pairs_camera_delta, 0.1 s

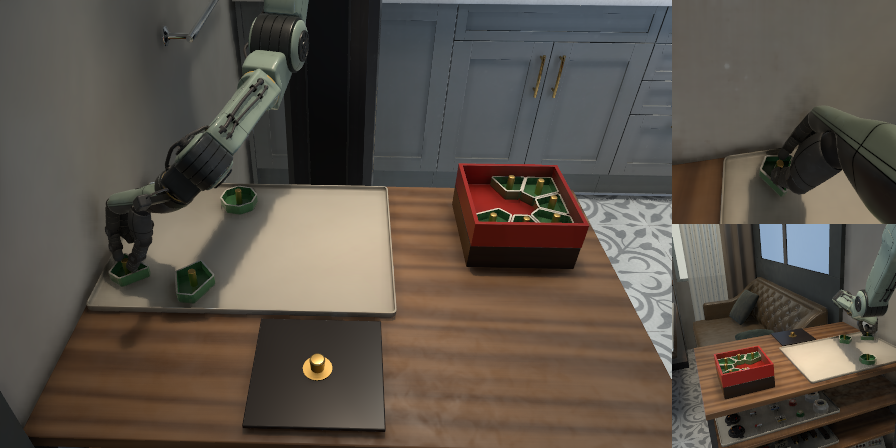R -369 57 996, -26 88 40, -79 -43 44, 7, tips 20 38 149, 21 74 151, 8 53 89, -13 48 79. Camera 707, 0 -79 -62

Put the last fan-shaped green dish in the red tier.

position x=+0 y=+2 z=+1 rotation rx=-0.1 ry=+0.0 rz=-0.1 grip=-7 thumb thumb_x=+0 thumb_y=+6 thumb_z=+0 index index_x=+1 index_y=-7 index_z=+0 middle middle_x=+0 middle_y=+0 middle_z=+0 ring ring_x=+0 ring_y=+0 ring_z=+0
